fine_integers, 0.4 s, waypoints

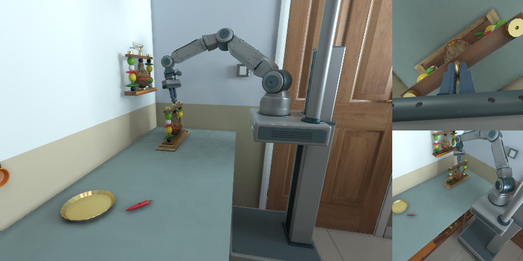R 620 -106 258, -18 11 -98, 52 85 0, 6. Base. Camera 265 1097 434, 17 -94 -28, -98 -18 1
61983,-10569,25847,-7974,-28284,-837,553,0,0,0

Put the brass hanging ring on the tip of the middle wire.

62031,-10553,25608,-7982,-28296,-828,27,-15,0,-2
